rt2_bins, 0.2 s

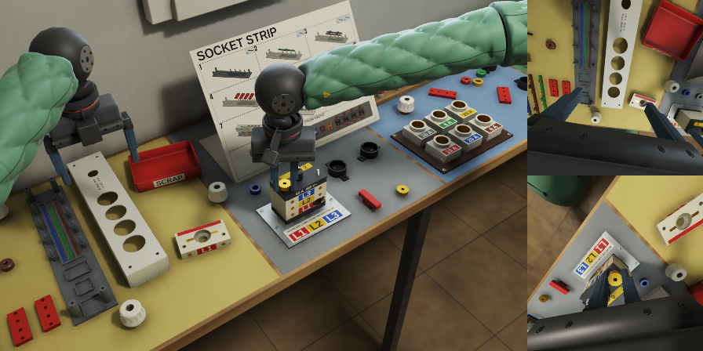R 755 3 106, 0 0 -100, 48 87 0, 22. L 869 306 200, 0 0 -100, 0 -100 0, 110. Camera 148 323 747, 68 -31 -67, -46 -89 -5

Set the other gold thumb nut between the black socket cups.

0 128 128 128 128 128 214 227 128 128 128 128 128 128 0
